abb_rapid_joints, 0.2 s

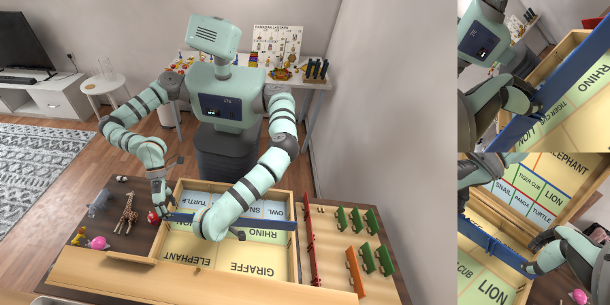R joints 77 47 -55 106 75 -82 95, 564 -34 185, 0 29 -96, 99 16 5, 29, tips 13 18 104, 20 60 105, 5 60 105. L joints 103 36 -98 53 -94 134 -7, 533 146 150, -4 2 -100, 99 13 -3, 1, tips 13 -33 104, 20 -47 105, 5 -46 105. Torso joints 194. Base. Camera 854 257 818, -67 -20 -71, -28 96 -1
T_ROB_R: MoveAbsJ [77.4,46.9,-55.4,106.4,74.8,-82.3,94.6], vmax, fine, tool0;
T_ROB_R: g_MoveTo 29.2;
T_ROB_R: Set_thumb [12.7,18.3,104.3];
T_ROB_R: Set_index [19.9,59.9,105.2];
T_ROB_R: Set_middle [5.2,60.2,104.9];
T_ROB_L: MoveAbsJ [102.9,35.5,-98.1,52.6,-94.5,134.0,-6.7], vmax, fine, tool0;
T_ROB_L: g_MoveTo 0.9;
T_ROB_L: Set_thumb [12.9,-32.8,104.3];
T_ROB_L: Set_index [20.1,-46.7,105.2];
T_ROB_L: Set_middle [5.2,-45.9,105.3];
Set_torso [193.5];
Set_base [0.0,0.0,0.0];

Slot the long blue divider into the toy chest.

T_ROB_R: MoveAbsJ [74.8,45.9,-55.9,105.4,71.0,-79.3,92.1], vmax, fine, tool0;
T_ROB_R: g_MoveTo 20.3;
T_ROB_R: Set_thumb [12.7,23.0,104.3];
T_ROB_R: Set_index [19.9,55.2,105.2];
T_ROB_R: Set_middle [5.2,56.5,104.9];
T_ROB_L: MoveAbsJ [103.0,35.6,-98.0,52.8,-94.4,134.0,-6.6], vmax, fine, tool0;
T_ROB_L: g_MoveTo 0.0;
T_ROB_L: Set_thumb [13.1,-47.8,98.3];
T_ROB_L: Set_index [18.1,-38.8,102.4];
T_ROB_L: Set_middle [4.3,-37.1,100.5];
Set_base [-0.1,0.0,0.0];
